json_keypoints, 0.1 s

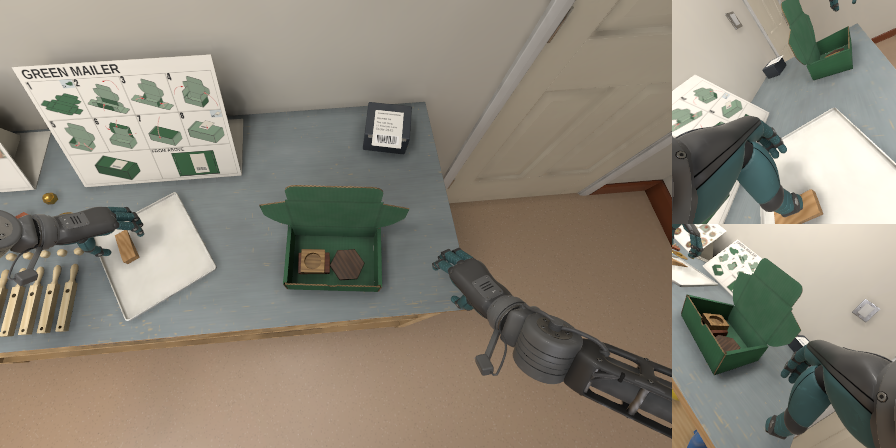R 348 -228 945, 21 8 -97, 88 41 22, 60, tips 15 10 124, 21 84 126, 4 84 125, -12 85 122. L 449 481 912, 0 0 -100, -63 78 0, 63, tips 15 -8 124, 21 -86 125, 4 -86 126, -13 -86 121. Base. Head 0 69. Camera 216 0 1616, 36 0 -93, 0 -100 0
{"right": {"points": [323.2, -237.8, 1062.0, 313.2, -244.8, 936.2, 383.4, -211.9, 953.9], "thumb": [15.2, 9.5, 124.5], "index": [20.9, 84.1, 125.5], "middle": [3.8, 84.1, 125.4], "ring": [-12.5, 84.7, 121.8]}, "left": {"points": [448.3, 481.4, 1031.8, 422.6, 513.6, 911.8, 474.9, 449.3, 911.9], "thumb": [15.0, -7.9, 124.2], "index": [20.7, -85.6, 125.3], "middle": [3.8, -86.0, 125.6], "ring": [-12.7, -86.0, 121.3]}, "base": [0.0, 0.0, 0.000], "head": [-0.001, 1.200]}

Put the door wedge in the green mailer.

{"right": {"points": [323.1, -238.0, 1062.1, 313.1, -245.0, 936.2, 383.4, -212.1, 954.0], "thumb": [14.8, 9.1, 124.5], "index": [20.9, 84.0, 125.3], "middle": [3.8, 83.9, 125.4], "ring": [-12.5, 84.3, 121.8]}, "left": {"points": [453.3, 517.4, 1008.8, 430.8, 552.0, 888.8, 476.7, 482.9, 888.9], "thumb": [15.3, -8.0, 124.2], "index": [20.7, -85.8, 125.3], "middle": [3.8, -86.2, 125.6], "ring": [-12.8, -86.5, 121.3]}, "base": [0.0, -0.1, 0.000], "head": [0.002, 1.199]}
